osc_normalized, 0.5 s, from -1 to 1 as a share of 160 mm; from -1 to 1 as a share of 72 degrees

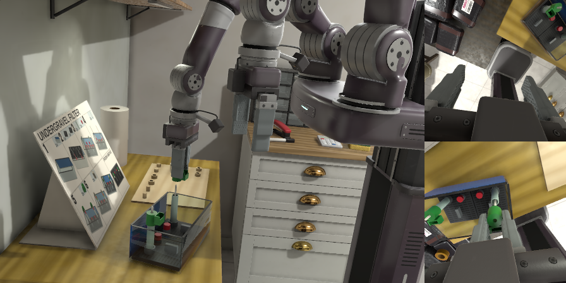R 427 52 163, 1 1 -100, -31 -95 -1, 23. L 302 302 333, -1 -1 -100, 25 -97 0, 94. Base. Camera 398 1010 519, -4 -96 -28, -100 2 9

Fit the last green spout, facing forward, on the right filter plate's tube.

[0.007, 0.002, -0.061, -0.007, 0.001, 0.000, 0.99, 0.000, 0.000, 0.000, 0.000, 0.000, 0.000, -1.00, 0.000, 0.000, 0.000]
